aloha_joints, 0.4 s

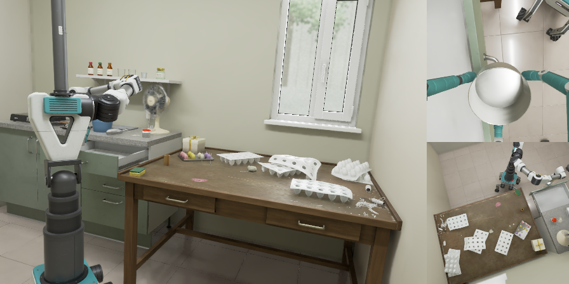R joints -58 138 57 87 -70 76 128, 598 -205 135, 0 0 -100, 2 100 0, 83, tips 0 -46 199, 43 25 199, -42 25 199. Torso joints 260. Base. Camera -1386 279 509, 78 -60 -17, -60 -80 7
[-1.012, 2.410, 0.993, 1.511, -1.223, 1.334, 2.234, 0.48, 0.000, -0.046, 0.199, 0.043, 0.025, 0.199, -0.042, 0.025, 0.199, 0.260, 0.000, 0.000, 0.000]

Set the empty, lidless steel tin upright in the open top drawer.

[-0.959, 2.276, 0.871, 1.396, -1.207, 1.340, 2.026, 0.39, 0.000, -0.035, 0.198, 0.027, 0.017, 0.197, -0.028, 0.018, 0.198, 0.262, 0.000, 0.000, 0.000]
